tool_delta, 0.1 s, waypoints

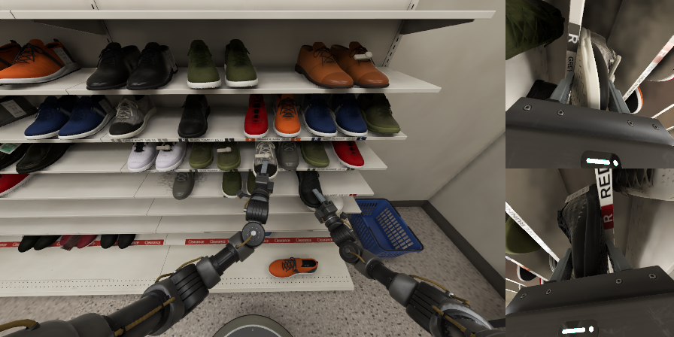R 294 644 518, -35 -10 93, -3 100 9, 56. L 53 487 537, 18 -10 98, -2 -100 -9, 55. Base. Head 0 42. Camera 1374, 0 67 74, 100 0 0

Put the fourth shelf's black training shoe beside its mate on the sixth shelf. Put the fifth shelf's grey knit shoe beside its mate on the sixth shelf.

R474490429500500501490 L485511431500500500490 B500500500 E504499
